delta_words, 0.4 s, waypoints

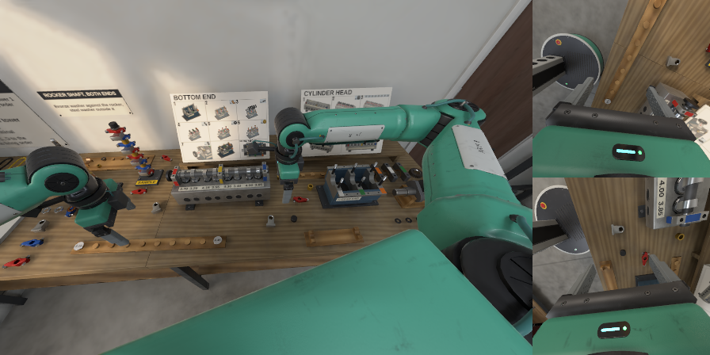R 54 439 349, -2 100 1, -9 -1 100, 100. L -381 447 224, 0 100 0, -30 0 95, 99. Base. Camera 1475, 0 76 65, 100 0 0

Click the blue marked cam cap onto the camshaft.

done
